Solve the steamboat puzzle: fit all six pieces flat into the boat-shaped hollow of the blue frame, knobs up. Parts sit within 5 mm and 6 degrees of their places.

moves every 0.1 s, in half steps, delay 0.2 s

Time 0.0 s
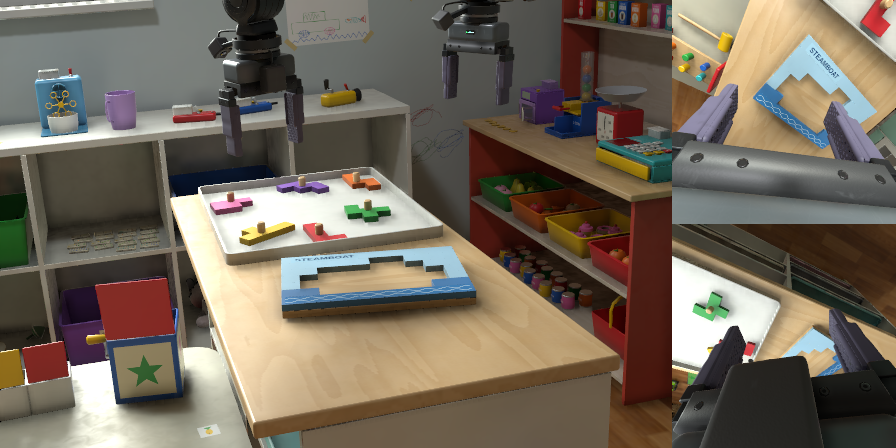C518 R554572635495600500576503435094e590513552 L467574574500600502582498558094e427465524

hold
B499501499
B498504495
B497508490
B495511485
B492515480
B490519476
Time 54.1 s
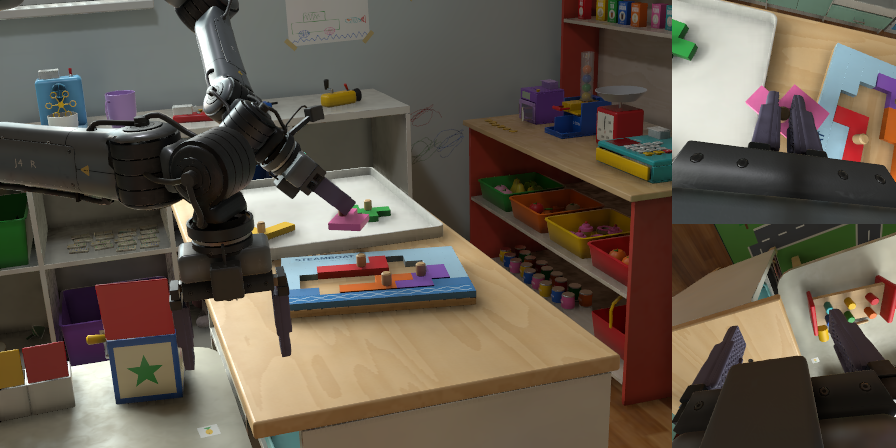C518 R464609472503600504401503486094e377550501 L498608605569569522529500404014e436529670

L556504423500474498500
L548504433500478498500
L536504449500482500500
L522504466500488500500
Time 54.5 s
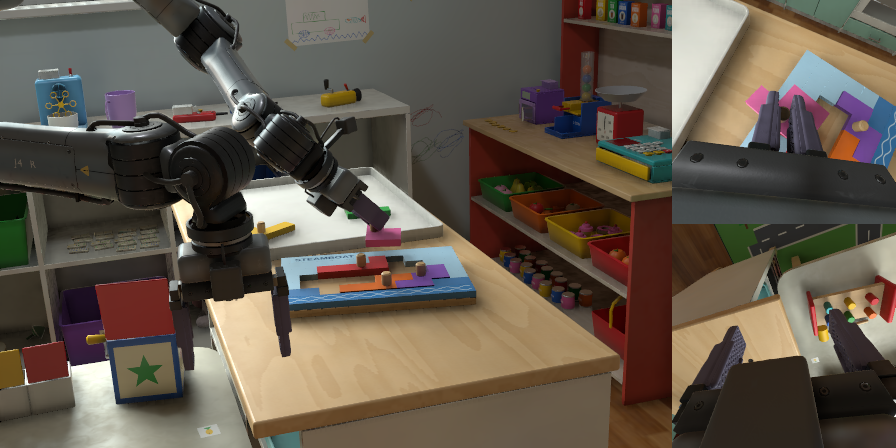C518 R464609472503600504401503486094e377550501 L510610588563569536549500413014e439542645

L513502480498494500500
L506500493
L502500498500500500500
hold
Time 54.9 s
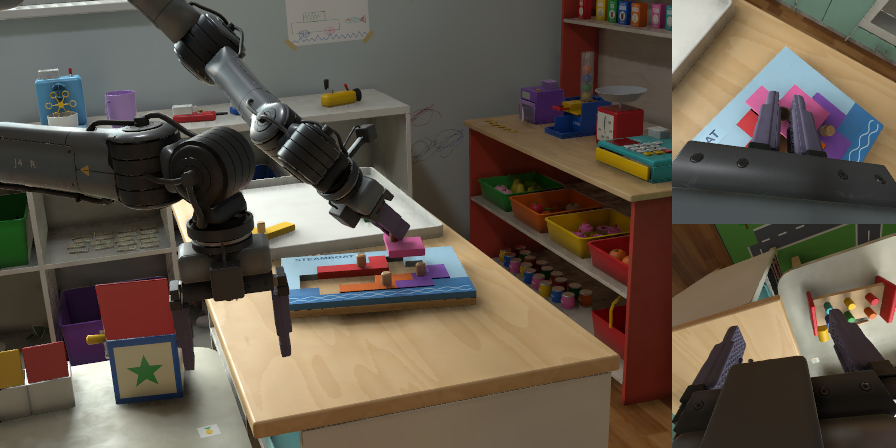C518 R464609472503600504401503486094e377550501 L516611579559569542558500418014e442543631

hold
L500510500
L500522500
L500524500
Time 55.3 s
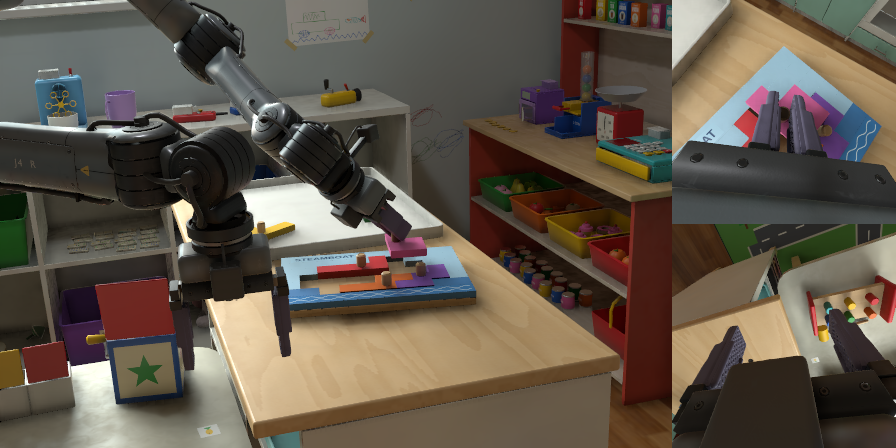C518 R464609472503600504401503486094e377550501 L516611579559569542558500418014e442543630

L500522500
L500516500
L500512500
L500510500
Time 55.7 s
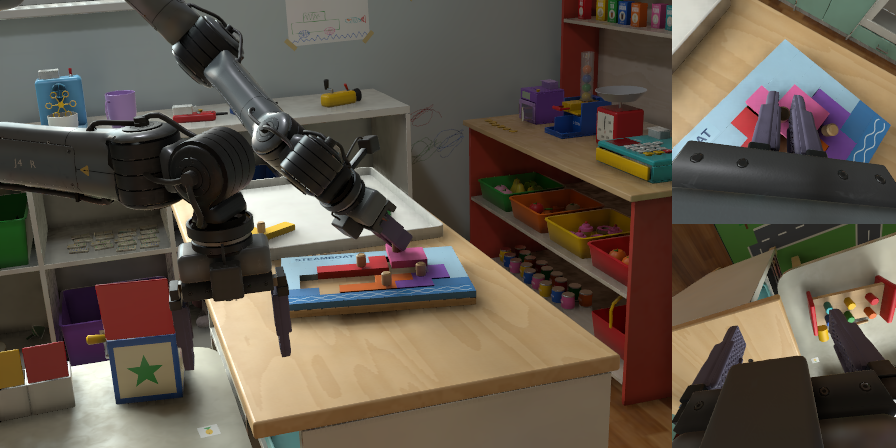C518 R464609472503600504401503486094e377550501 L517615579559569542558500418014e441544628

L500508500500498500500
L500506500
L500506500
hold
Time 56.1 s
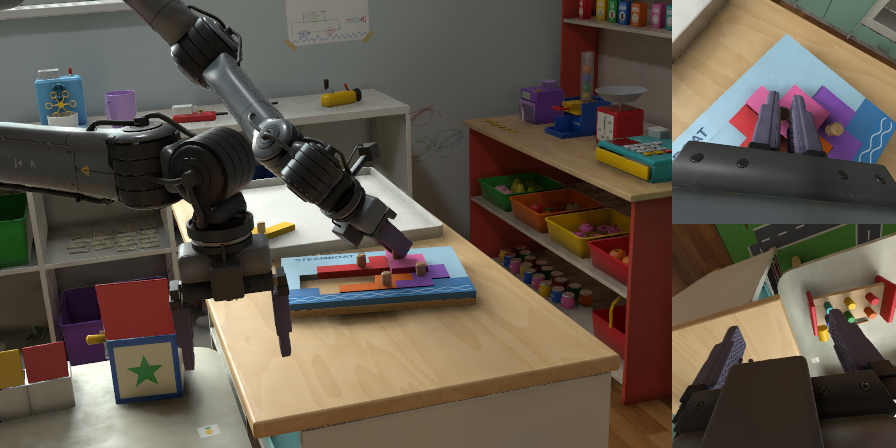C518 R464609472503600504401503486094e377550501 L517618579559569542558500419014e441544627

hold
hold
L500502500
L502506500
L502508502
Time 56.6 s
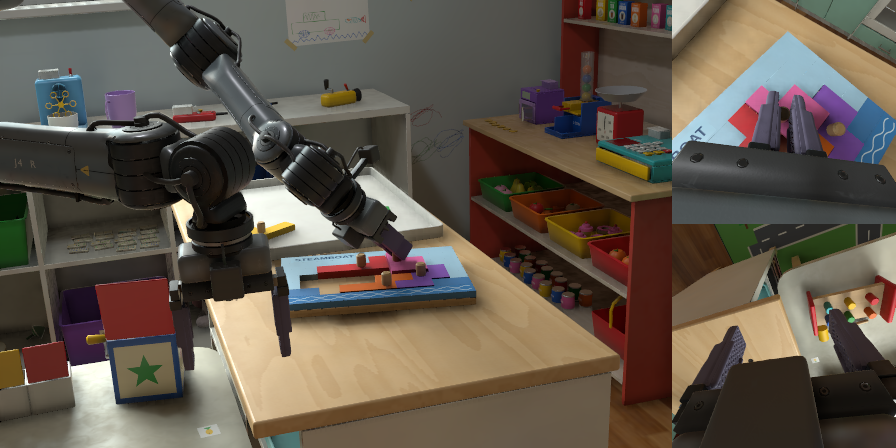C518 R464609472503600504401503486094e377550501 L517619579558569542559500419014e441544626

L502506502500500500510
L502502502500500500507
hold
hold
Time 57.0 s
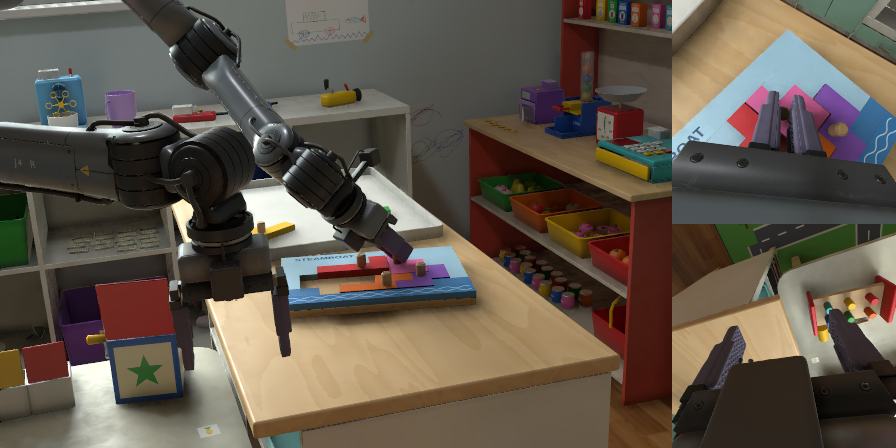C518 R464609472503600504401503486094e377550501 L517620579559569542558500419014e440545626

hold
hold
hold
hold
L500482500
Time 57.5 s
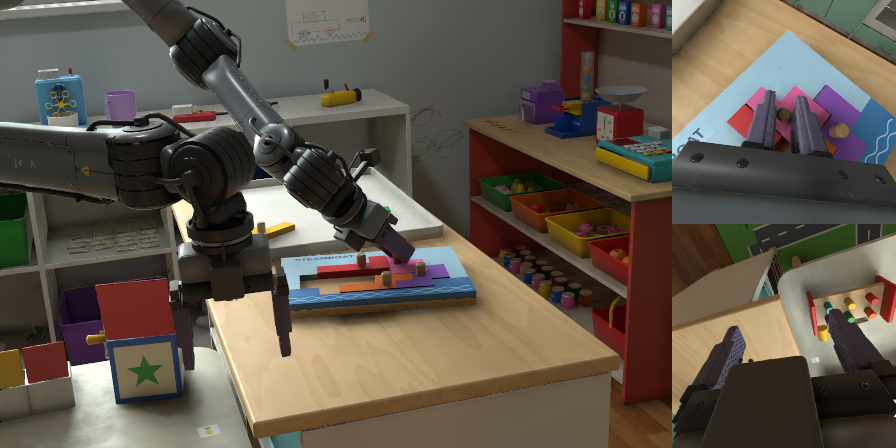C518 R464609472503600504401503486094e377550501 L517620580558569542559500419021e440545626

L500464500
L502458502500502500500
L500460510500502498515
L494468527500506498500
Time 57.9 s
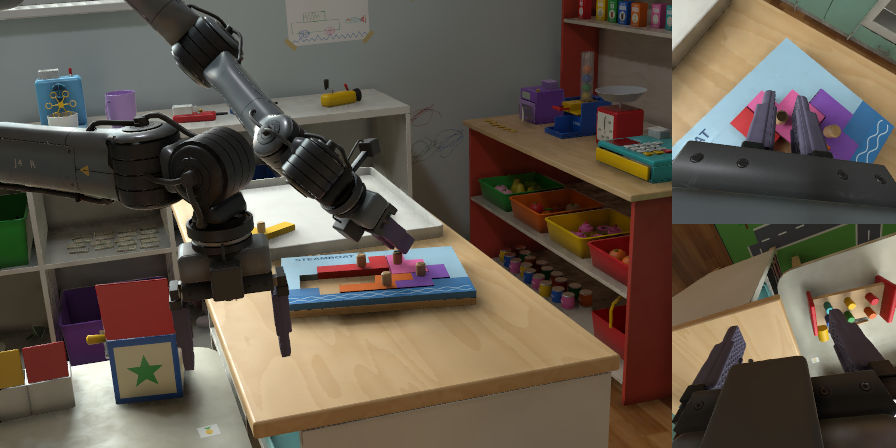C518 R464609472503600504401503486094e377550501 L517615579559569542558500419021e441544628

L487478546502512498500
L482484570503518497500
L478490587503524497500
L478492600501528496500
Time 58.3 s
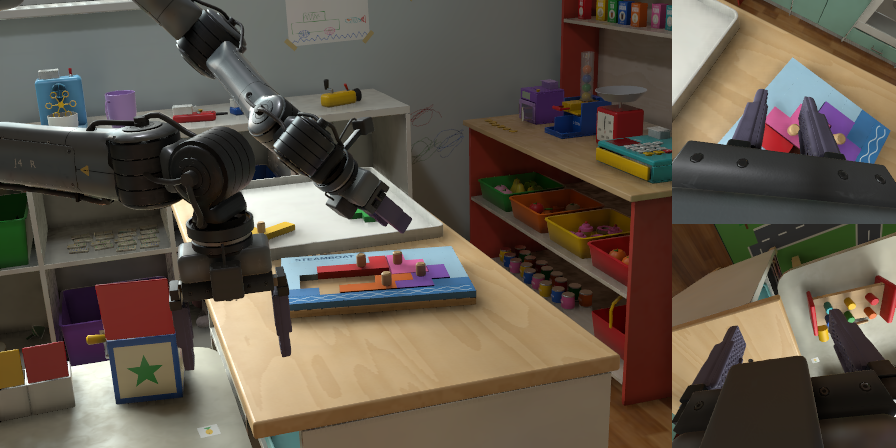C518 R464609472503600504401503486094e377550501 L515608587562568538552500415036e441542639

L475494601501528496500
L476496599503526497500e483432605
L476500599501528496500e483426593
L476502599501528494500
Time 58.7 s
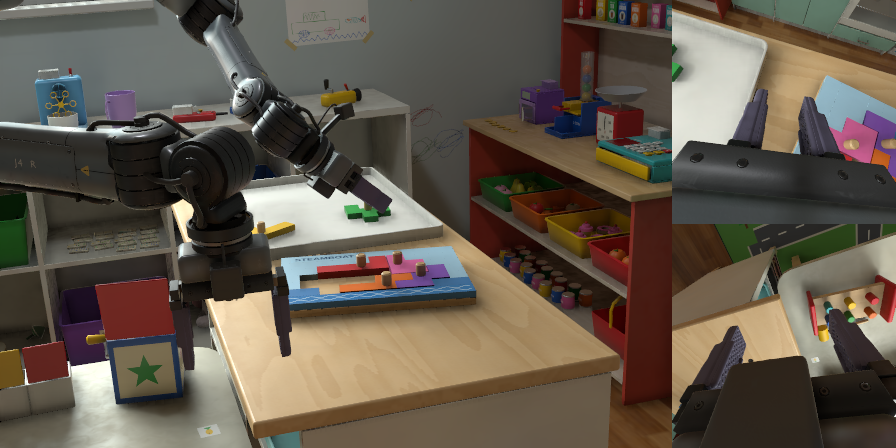C518 R464609473503600504401503486094e377550501 L510607606570566527536500407036e438531665

L475504601501528494500
L476508599501528496500
L476510599501528496500
L476512599499526494500
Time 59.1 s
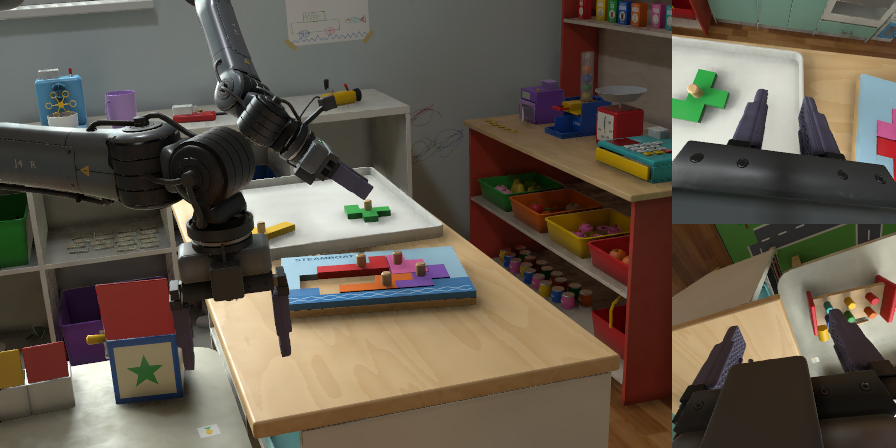C518 R464609472503600504401503486094e377551501 L504607630577563510513500401036e434515683

L477514593499526494500
L480516580501522496500
L484514562498518498500
L489510541498512498500
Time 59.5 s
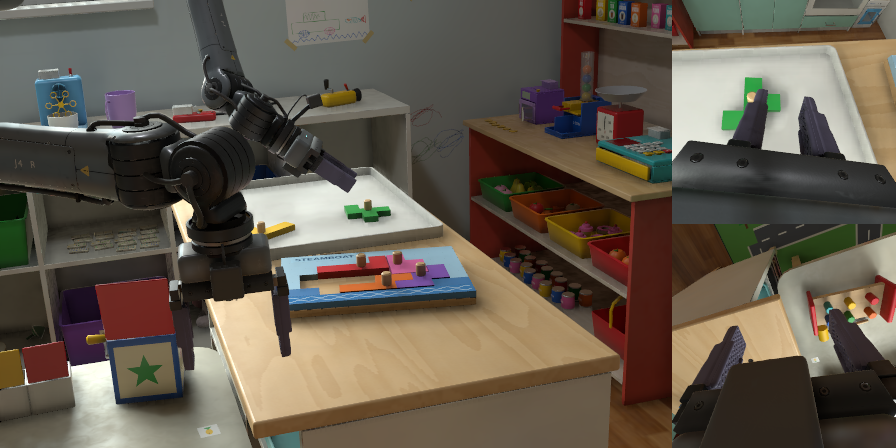C518 R464609472503600504401503486094e377551501 L499610652580560494493500400036e429504692

L492506525500506498500
L497504512
hold
L500500500
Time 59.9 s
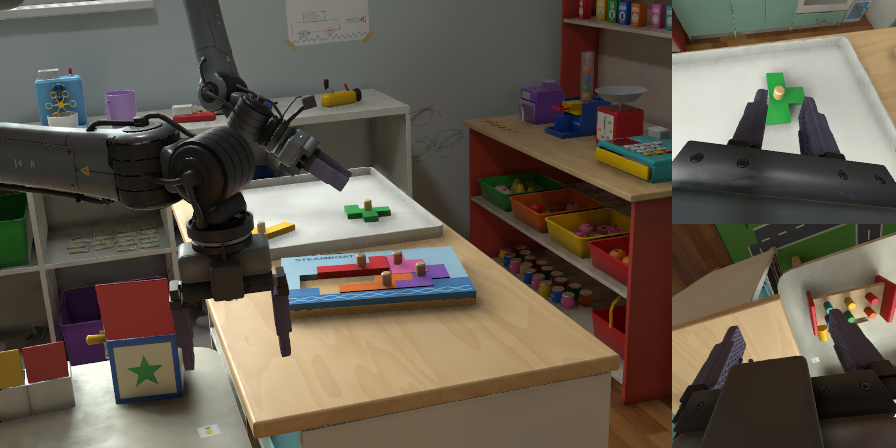C518 R464609472503600504401503486094e377551501 L496612660580558488485500401036e427502694

hold
L504502499500502500488
L521516499
L538530496500500500500
L543536493
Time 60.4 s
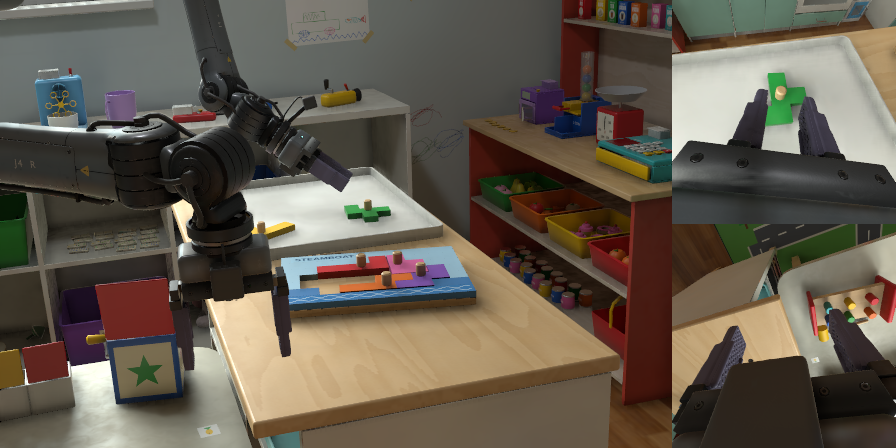C518 R464609472503600504401503486094e377551501 L497613660580558487484500401036e427502694

L538532494
L530524496
L521516499
L513510499
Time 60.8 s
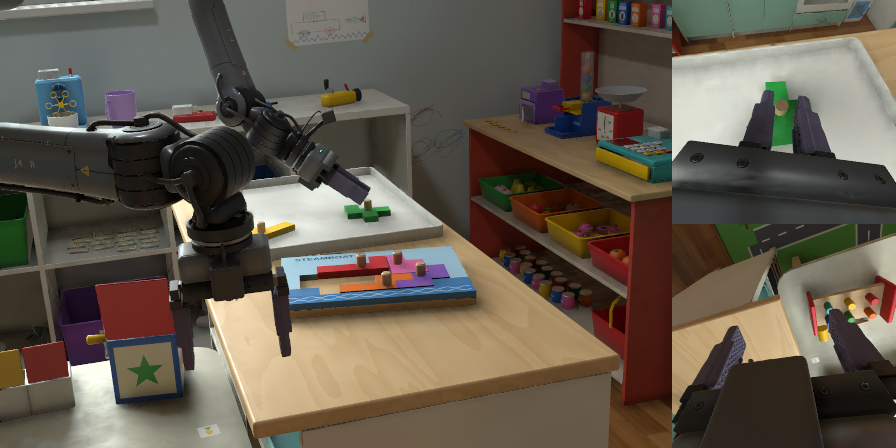C518 R464609472503600504401503486094e377551501 L506620659580558487484500401024e428509690

L508506500
hold
hold
L500500500500500500476
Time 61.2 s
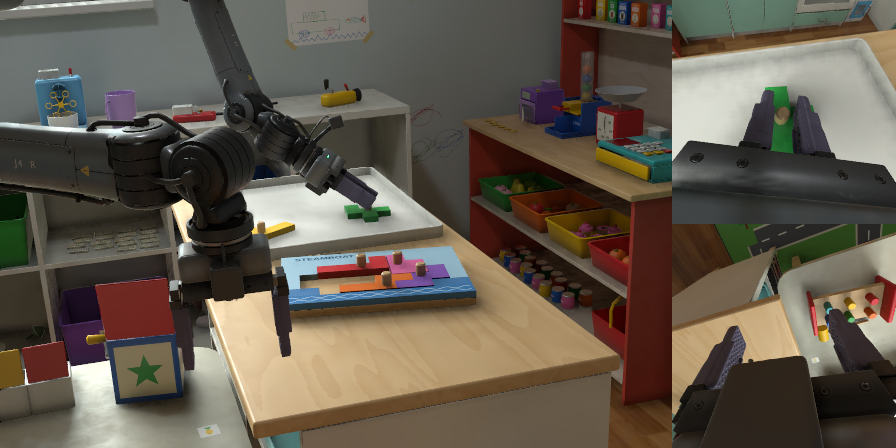C518 R464609472503600504401503486094e377551501 L509622659580558487484500401024e429512689

hold
hold
hold
hold
hold
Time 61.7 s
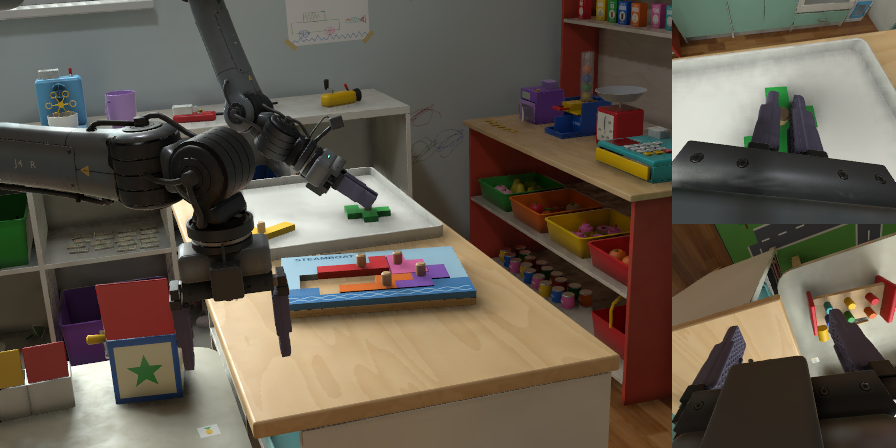C518 R464609472503600504401503486094e377551501 L509622659580558487484500401014e429512688

hold
L500490500
L500478500
L500462502
L500452502
L500456500
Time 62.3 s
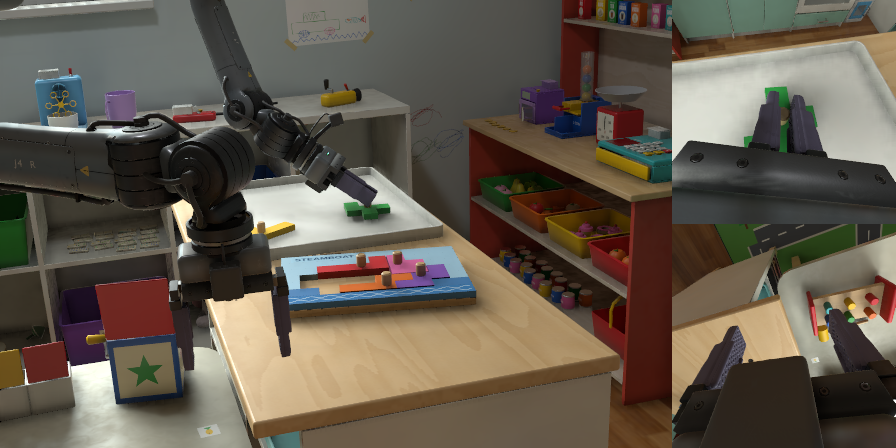C518 R464609472503600504401503486094e377551501 L508620658580558487485500401014e429510689

L500466498
L500482498
hold
hold
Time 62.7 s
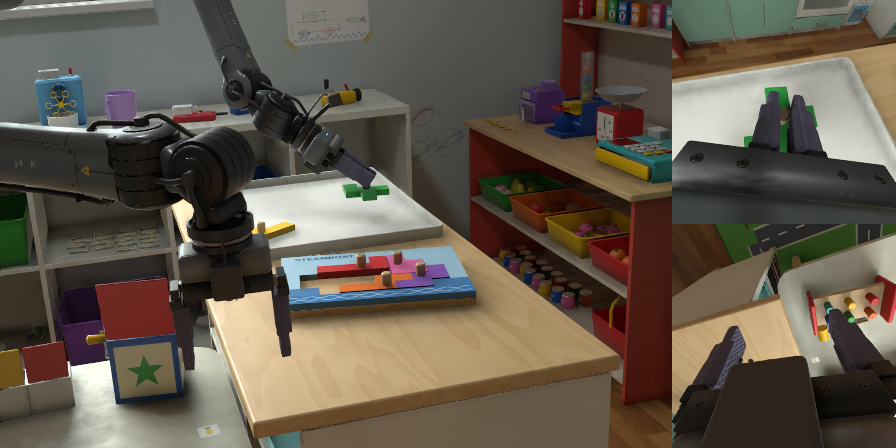C518 R464609472503600504401503486094e377551501 L508611659580558487485500401014e429502693

L498500489
L495498476
L490494453
L487492431
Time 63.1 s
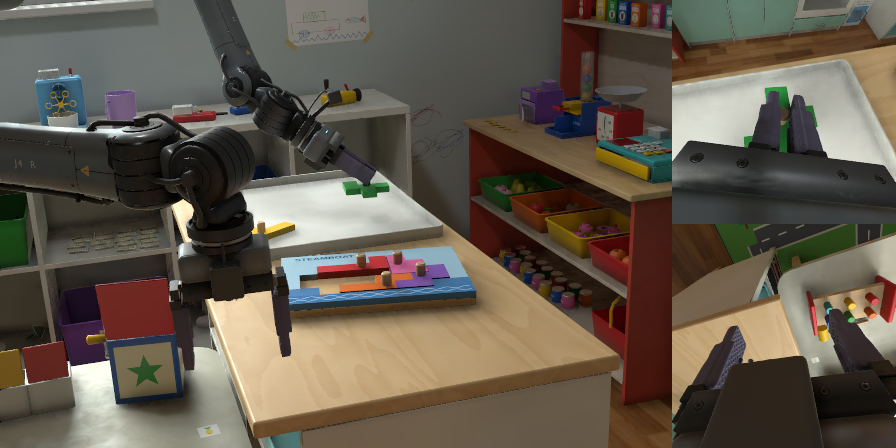C518 R464609472503600504401503486094e377551501 L508610658580558487484500401014e428502693

L485492413500502500500
L483492404
L482494400500502500500
L482496400
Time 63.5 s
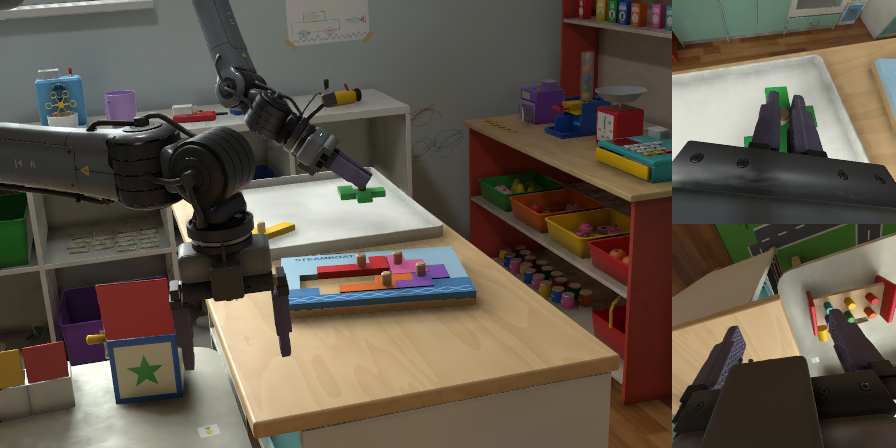C518 R464609472503600504401503486094e377551501 L506608644580559487484500401014e429505692

L482496400500502500500e517538469
L482496400
L482498400500502500500
L479502401
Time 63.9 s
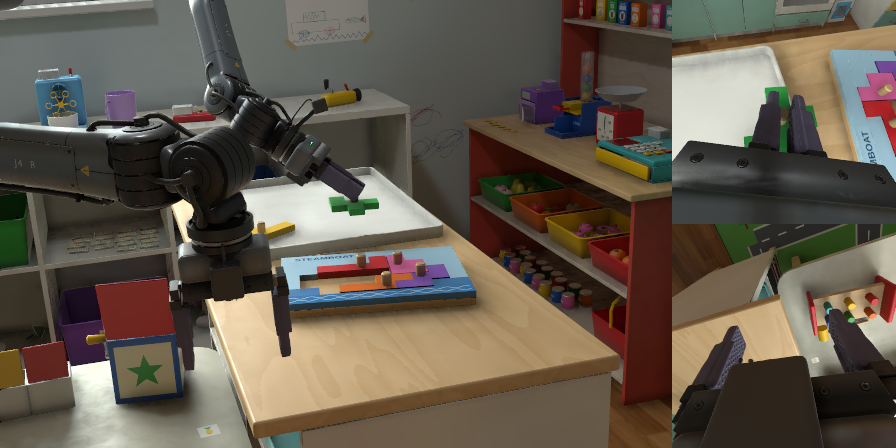C518 R464609472503600504401503486094e377550501 L501607622580559486483500402014e432513686

L482502400
L482502400500502500500
L482504400
L481506401500502500500
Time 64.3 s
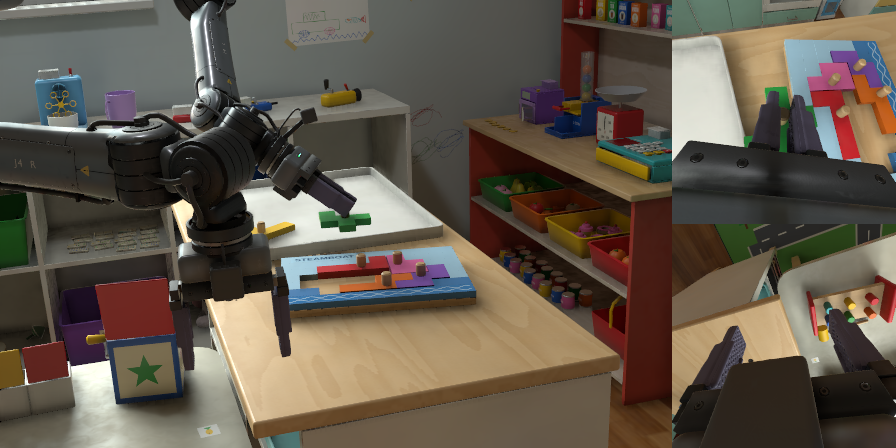C518 R464609472503600504401503486094e377550501 L497607599580559485482500402014e435524676

L481508401
L482510408500502500500
L483508420
L488506436
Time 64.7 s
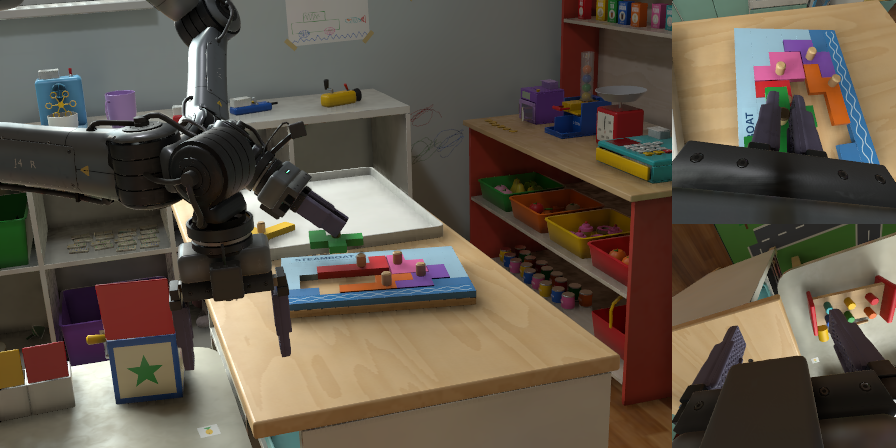C518 R464609472503600504401503486094e377550501 L493609577579559484480500402014e437536661

L491504459
L495502476
L498502489
hold
